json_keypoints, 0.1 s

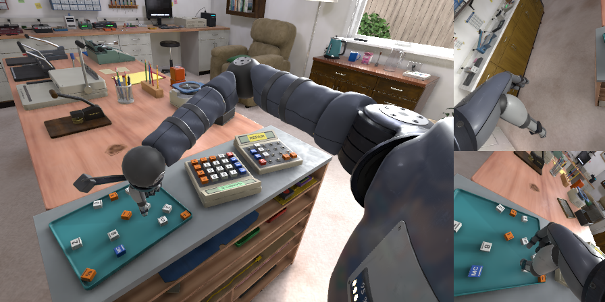R 518 -268 75, 0 0 -100, 56 -83 0, 14, tips 15 26 124, 16 67 125, 6 43 74, -10 40 66, -22 39 59. L 504 197 293, 0 0 -100, -100 0 0, 96, tips 15 12 123, 21 -106 124, 4 -106 125, -13 -107 122, -28 -104 102. Base. Camera 255 123 534, 13 -83 -55, -98 -19 6
{"right": {"points": [518.5, -267.1, 194.7, 508.5, -253.5, 74.7, 527.4, -281.7, 74.7], "thumb": [15.2, 26.2, 124.3], "index": [15.6, 67.2, 125.4], "middle": [5.9, 43.1, 74.2], "ring": [-9.9, 40.1, 65.8], "little": [-21.5, 39.4, 59.4]}, "left": {"points": [503.6, 196.8, 413.4, 445.6, 196.9, 293.4, 561.6, 196.9, 293.4], "thumb": [15.1, 12.0, 123.1], "index": [21.1, -105.7, 124.2], "middle": [4.0, -106.2, 125.3], "ring": [-12.5, -106.9, 121.5], "little": [-28.1, -104.4, 102.2]}, "base": [0.0, 0.0, 0.000]}

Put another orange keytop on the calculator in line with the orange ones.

{"right": {"points": [536.9, -220.8, 194.6, 530.2, -205.3, 74.6, 544.2, -236.2, 74.6], "thumb": [15.4, 26.2, 124.4], "index": [15.4, 67.5, 125.4], "middle": [5.8, 43.1, 74.3], "ring": [-10.0, 40.2, 65.8], "little": [-21.4, 39.5, 59.4]}, "left": {"points": [503.4, 197.1, 413.7, 445.4, 197.1, 293.7, 561.4, 197.0, 293.7]}, "base": [0.1, 0.0, 0.000]}
